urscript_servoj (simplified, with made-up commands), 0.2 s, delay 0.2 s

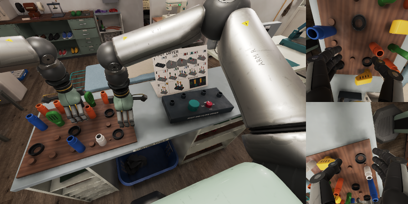R joints 117 12 -114 102 -67 22 11, 493 -27 1015, 0 -1 -100, -98 22 0, 77, tips 0 -48 144, 23 46 146, 0 47 146, -23 46 146. L joints 116 26 -121 88 -71 23 -30, 590 181 1017, 0 0 -100, 100 -1 0, 75, tips 0 47 145, 23 -46 147, 0 -46 146, -23 -46 146. Torso joints 750. Base. Camera 131 -26 1477, 64 -23 -73, -33 -94 0
right: servoj([2.0457, 0.2142, -1.9896, 1.7860, -1.1775, 0.3841, 0.1957])
right: rq_move(99)
right: set_thumb([0.000, -0.048, 0.144])
right: set_index([0.023, 0.046, 0.146])
right: set_middle([0.000, 0.047, 0.146])
right: set_ring([-0.023, 0.046, 0.146])
left: servoj([2.0257, 0.4490, -2.1171, 1.5443, -1.2422, 0.4074, -0.5273])
left: rq_move(103)
left: set_thumb([0.000, 0.047, 0.145])
left: set_index([0.023, -0.046, 0.147])
left: set_middle([0.000, -0.046, 0.146])
left: set_ring([-0.023, -0.046, 0.146])
set_torso([0.750])
set_base([0.000, 0.000, 0.0000])

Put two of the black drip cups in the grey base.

right: servoj([1.9529, 0.0767, -1.9961, 1.6717, -1.1501, 0.3368, 0.2303])
right: rq_move(100)
right: set_ring([-0.023, 0.047, 0.147])
left: servoj([1.9902, 0.5407, -2.1649, 1.5526, -1.2056, 0.3557, -0.6076])
left: rq_move(101)
left: set_thumb([0.000, 0.048, 0.145])
left: set_middle([0.000, -0.045, 0.146])
